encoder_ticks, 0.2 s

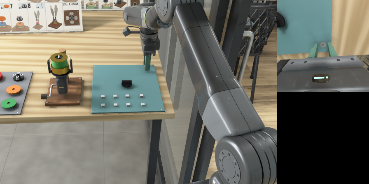R joints -4 70 40 0 70 -75, 773 -10 20, 0 0 -100, 98 -19 0, 33. Torso joints 502. Base. Camera -300 379 734, 76 -25 -60, -29 -96 4
1999,2850,2502,2050,2841,1200,33,502,0,0,2048

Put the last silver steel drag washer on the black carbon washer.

1999,2856,2504,2050,2833,1199,33,502,0,0,2048
